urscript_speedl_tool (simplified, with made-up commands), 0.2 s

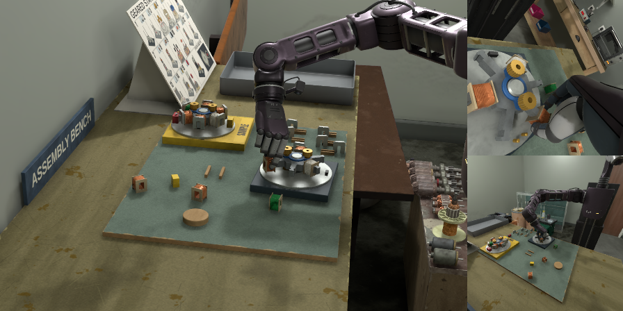R 92 672 1398, -18 98 -4, 27 1 -96, 11, tips 13 23 104, 13 54 105, 5 38 53, -9 34 48, -18 34 43. Base. Camera 734, 1 43 90, 100 -3 0

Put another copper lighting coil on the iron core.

speedl(in_tool([0.024, -0.004, -0.003, 0.00, 0.00, 0.00]), a=5)
rq_move(255)
set_thumb([0.000, 0.000, 0.000])
set_index([0.000, 0.000, 0.000])
set_middle([0.000, 0.000, 0.000])
set_ring([0.000, 0.000, 0.000])
set_little([0.000, 0.000, 0.000])
set_base([0.000, 0.000, 0.00])
